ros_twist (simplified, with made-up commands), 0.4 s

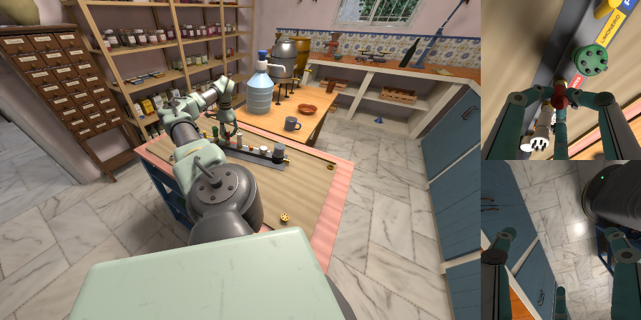R 396 -380 268, 0 0 -100, 0 100 0, 142, tips 0 -82 147, 71 41 147, -71 41 147. L 94 785 103, -1 0 -100, -41 91 0, 20, tips 0 17 145, 17 -10 145, -16 -9 145. Base. Head 80 43. Camera 38 84 577, 13 72 -68, 98 -18 0

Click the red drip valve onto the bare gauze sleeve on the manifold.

right_twist: {linear: {x: -0.001, y: -0.001, z: 0.000}, angular: {x: 0.00, y: 0.00, z: 0.00}}
right_gripper: {position: 0.142}
right_thumb: {thumb_x: 0.000, thumb_y: 0.000, thumb_z: 0.000}
right_index: {index_x: 0.000, index_y: 0.000, index_z: 0.000}
right_middle: {middle_x: 0.000, middle_y: 0.000, middle_z: 0.000}
left_twist: {linear: {x: -0.001, y: -0.001, z: 0.001}, angular: {x: 0.00, y: 0.00, z: 0.00}}
left_gripper: {position: 0.023}
left_thumb: {thumb_x: 0.000, thumb_y: 0.085, thumb_z: 0.055}
left_index: {index_x: 0.098, index_y: -0.058, index_z: 0.084}
left_middle: {middle_x: -0.101, middle_y: -0.054, middle_z: 0.086}
cmd_vel: {linear: {x: 0.000, y: 0.000}, angular: {z: 0.000}}
head: {pan: 0.00, tilt: 0.00}
